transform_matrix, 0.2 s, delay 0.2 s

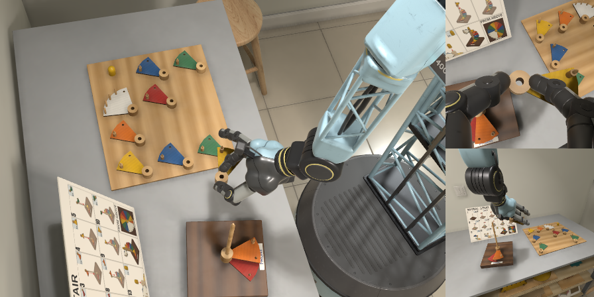R 666 -106 279, 48 -45 -75, -66 -75 3, 22, tips 0 -24 175, 30 98 175, 0 21 178, -30 99 175. Camera 987 345 1433, -27 -39 -88, -88 47 6
matrix: 0.577 -0.659 0.483 0.666 -0.483 -0.752 -0.449 -0.106 0.659 0.026 -0.752 0.279; gripper: 0.022; thumb: 0.000 -0.024 0.175; index: 0.030 0.098 0.175; middle: 0.000 0.021 0.178; ring: -0.030 0.099 0.175

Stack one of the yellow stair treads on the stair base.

matrix: 0.453 -0.813 0.366 0.677 -0.595 -0.582 -0.554 -0.064 0.664 0.033 -0.747 0.304; gripper: 0.007; thumb: 0.000 -0.012 0.171; index: 0.030 0.098 0.176; middle: 0.000 0.001 0.170
